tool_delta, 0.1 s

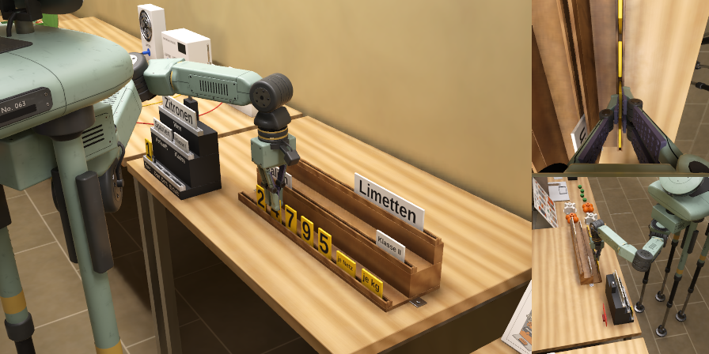R -4 656 1273, 0 100 1, -85 0 -52, 3. Base. Camera 1523, -2 43 90, 100 4 0

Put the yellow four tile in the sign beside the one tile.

R500500489500500500497 B500500500
